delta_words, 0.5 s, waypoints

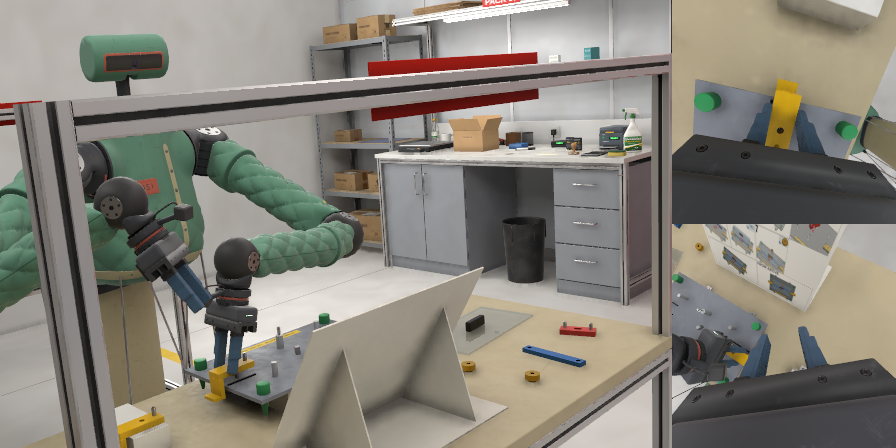R -260 342 1227, 54 84 -5, -7 -1 -100, 40. L -258 524 1395, -18 97 -18, -70 0 72, 33. Base. Camera 616, -1 18 98, 100 8 0

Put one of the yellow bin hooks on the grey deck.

R right 0 L right 1 down 18 away 1 close 33
